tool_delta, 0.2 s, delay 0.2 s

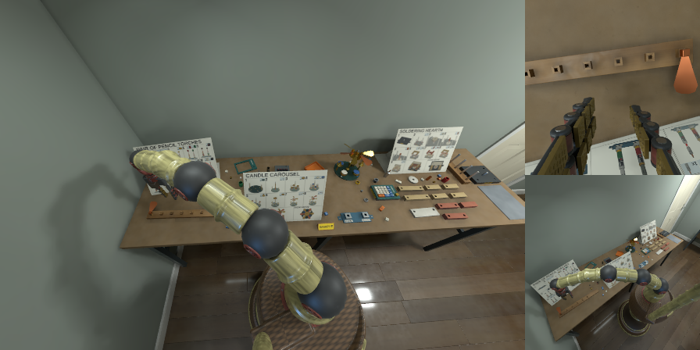R -492 814 495, 2 100 1, -100 1 5, 45. Base. Camera 936, 1 79 61, 100 -1 0

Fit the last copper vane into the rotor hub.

R522536505499501489500 B500500500
